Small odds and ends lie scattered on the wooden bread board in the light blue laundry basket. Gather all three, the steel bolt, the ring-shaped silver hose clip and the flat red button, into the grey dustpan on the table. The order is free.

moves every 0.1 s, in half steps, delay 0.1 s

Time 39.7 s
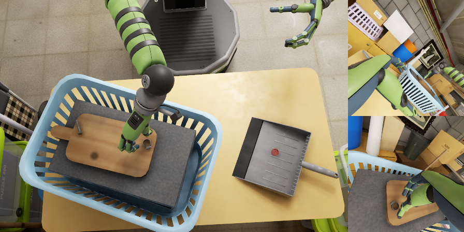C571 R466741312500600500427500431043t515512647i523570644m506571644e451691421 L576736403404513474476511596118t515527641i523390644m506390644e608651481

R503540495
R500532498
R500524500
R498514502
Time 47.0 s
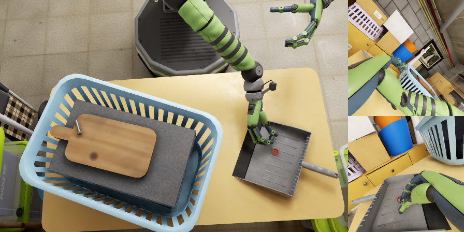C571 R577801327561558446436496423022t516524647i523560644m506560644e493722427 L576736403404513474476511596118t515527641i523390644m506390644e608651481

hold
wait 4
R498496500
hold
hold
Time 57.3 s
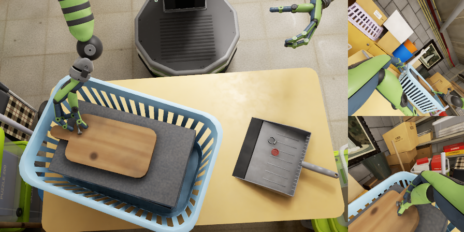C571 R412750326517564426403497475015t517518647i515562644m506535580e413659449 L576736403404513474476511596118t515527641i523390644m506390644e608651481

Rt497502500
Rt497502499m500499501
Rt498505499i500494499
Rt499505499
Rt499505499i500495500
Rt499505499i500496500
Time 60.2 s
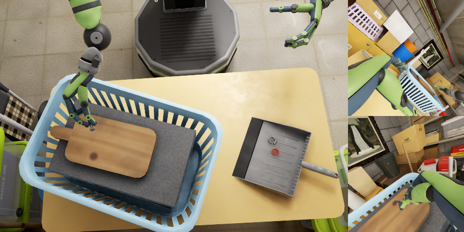C571 R430735324526563427406498465000t516532646i515553644m507535574e417654453 L576736403404513474476511596118t515527641i523390644m506390644e608652481

R640500494498476498500
R640498494498476498500
R638500494498476498500
R640500494497476497500
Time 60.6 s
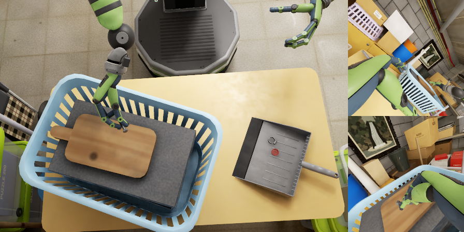C571 R454736322535563431412498453000t517532646i515553644m507535574e424655449 L576736403404513474476511596118t515527641i523390644m506390644e608652481

R638502494497476497500
R638500492495476497500
R638500492495474497500e544528466
R639500492498476498500e545530463
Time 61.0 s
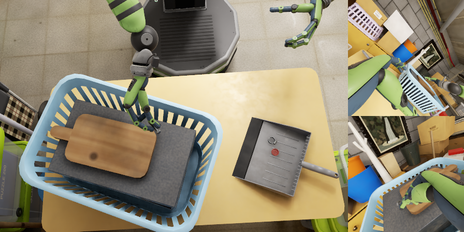C571 R478736320546561435419499442000t517532646i515553644m507535574e431658444 L576736403404513474476511596118t515527641i523390644m506390644e608652481

R638500492498476498500e549532464
R639498492498478498500
R638502492497478497500
R640504494497478497500
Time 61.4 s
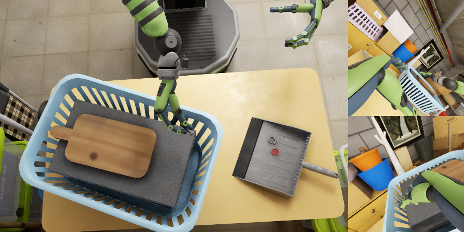C571 R502736318555560441428498431000t517532646i515553644m507535574e439663439 L576736403404513474476511596118t515527641i523390644m506390644e608651481

R636514494497480497500
R636526494498482498500
R632542495498488498500i501495498
R626556497
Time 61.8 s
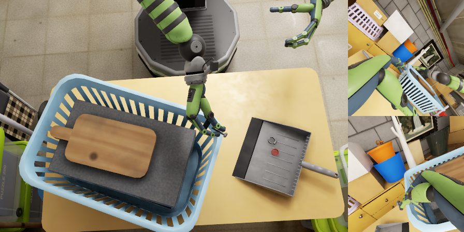C571 R526738317562558448437498423000t517532646i515553644m507535574e451670433 L576736403404513474476511596118t515527641i523390644m506390644e608651481

R616574499m500499497
R605588501
R591604502
R581612505
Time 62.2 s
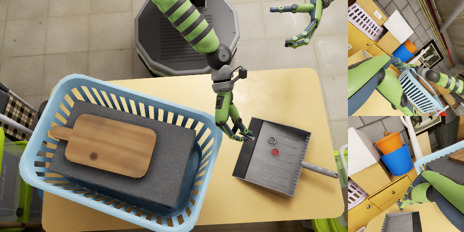C571 R547750316564558449439498421000t516532646i515553644m506535573e465682428 L577736403404513474476511596118t515527641i523390644m506390644e608651481

R573620504
R568622503
R564624502
R555626500
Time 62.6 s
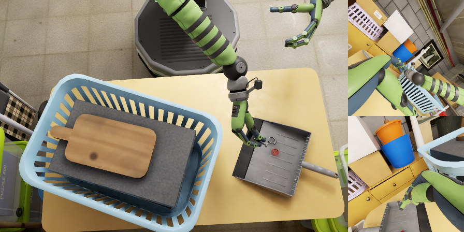C571 R560770316564558449439498421000t516532646i515553644m506535573e478699425 L576736403404513474476511596118t515527641i523390644m506390644e608651481

R544622496
R534614495t499505500m500500497
R523596493t499504500m500500496
R515582495m501500497
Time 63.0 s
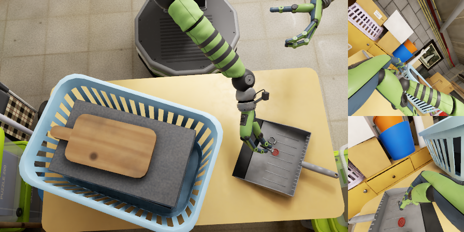C571 R569791315564558449439498421000t516532646i515553644m506535573e488719424 L577736403404513474476511596118t515527641i523390644m506390644e608651481

R507562496
R503546497
R502524498
R500510500
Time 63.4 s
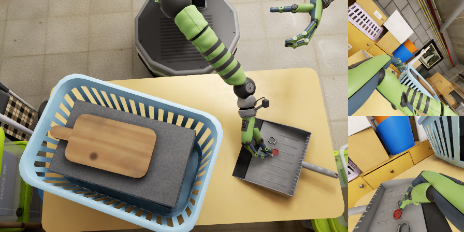C571 R571803313564558449439498421000t517532646i515552644m507535572e492733426 L576736403404513474476511596118t515527641i523390644m506390644e608651481

R498500502
hold
hold
hold
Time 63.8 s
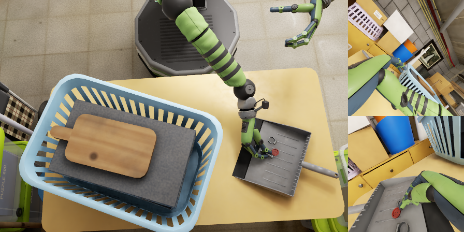C571 R572805313564558449439498421000t517532646i515552644m507535572e492736426 L576736403404513474476511596118t515527641i523390644m506390644e608651481

hold
hold
R496496501
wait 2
Rt499502500i500498499m500500499
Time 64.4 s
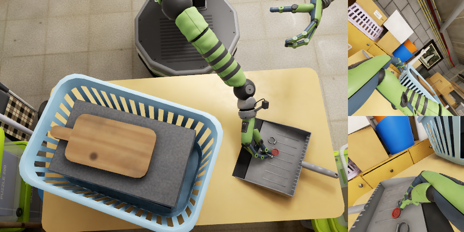C571 R571805313564558449439498421000t517532646i515552644m507535572e492736426 L577736403404513474476511596118t515527641i523390644m506390644e608651481

Rt500499500i500499500m500500499
Ri500501500m500500499
Rt500498500i500502500m500500499
Rt499498500i500502499
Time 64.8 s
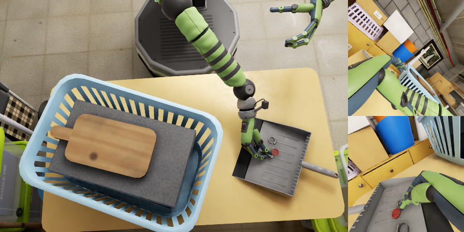C571 R571805313564558449439498421000t517531646i515553644m506534572e492736426 L576736403404513474476511596118t515527641i523390644m506390644e608651481

Rt499496500i500503500m501500500
Rt498494500i500503500m500500503
Rm500499506
Rm500499506
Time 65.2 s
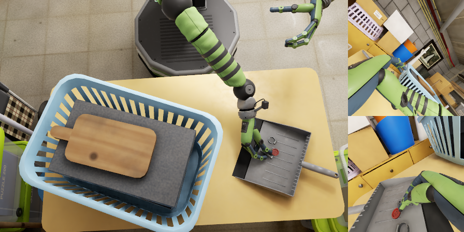C571 R571805313564558449439498421003t517527646i515557644m506534574e492736426 L576736403404513474476511596118t515527641i523390644m506390644e608651481

hold
R498486502m500500503
R498466502m500500504
R497438505t498493499i500505500
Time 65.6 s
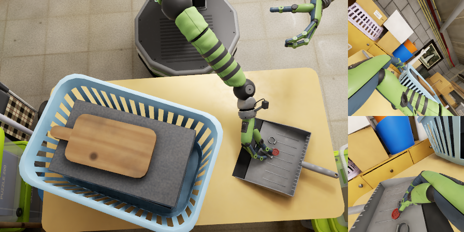C571 R571804313564558449439498421005t517525647i515558644m506533578e492735426 L577736403404513474476511596118t515527641i523390644m506390644e608651481

R492414508t498488499i500511500m500501503
R479398517t499483498i500515500m500501503
R460392531t499483498i500513500
R442398544
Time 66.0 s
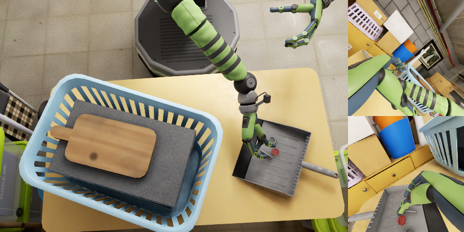C571 R570790314564558449439498421022t517516647i515571644m506533581e489723425 L577736403404513475476511596118t515527641i523390644m506390644e608651481

R432412552
R432430552
R439446546
R454462533
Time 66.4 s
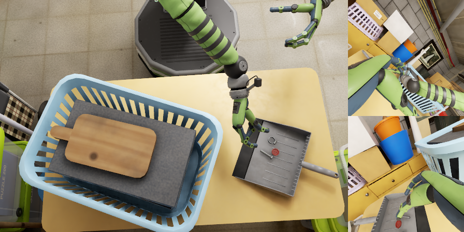C571 R560776323564558449439498421031t517509646i515576644m506533582e479700425 L576736403404513475476511596118t515527641i523390644m506390644e608651481

R474478520
Rt498497500m500500499
hold
hold
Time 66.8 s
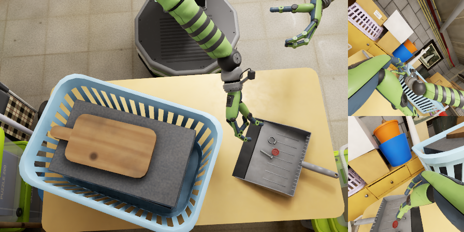C571 R556773326564558449439498421033t516507646i515576644m506533581e473692426 L577736403404513474476511596118t515527641i523390644m506390644e608651481

hold
hold
hold
hold
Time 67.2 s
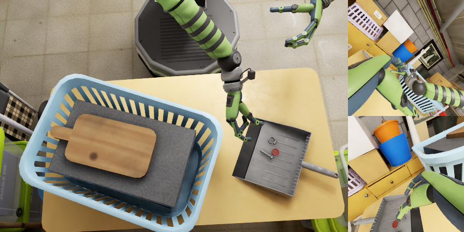C571 R556773326564558449439498421034t516506646i515576644m506533581e473691426 L576736403404513474476511596118t515527641i523390644m506390644e608651481

hold
hold
hold
hold
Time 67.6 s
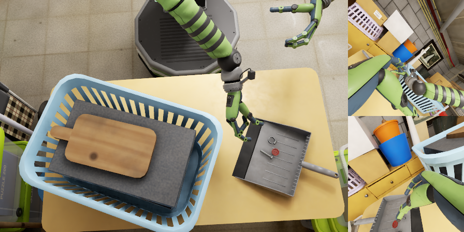C571 R556773326564558449439498421034t516506646i515576644m506533581e473691426 L576736403404513474476511596118t515527641i523390644m506390644e608651481

done
